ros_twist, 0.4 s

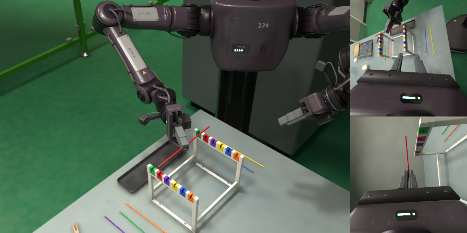R 614 -230 181, 95 31 0, 0 -1 -100, 3. L 609 41 275, -18 -68 -71, -59 65 -48, 32. Camera 1443 -227 991, -76 -3 -65, -4 100 0

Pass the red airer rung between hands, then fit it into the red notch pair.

right_twist: {linear: {x: 0.001, y: 0.000, z: -0.042}, angular: {x: 0.02, y: 0.00, z: -0.01}}
right_gripper: {position: 0.000}
left_twist: {linear: {x: -0.001, y: 0.000, z: 0.002}, angular: {x: 0.00, y: 0.00, z: 0.00}}
left_gripper: {position: 0.032}
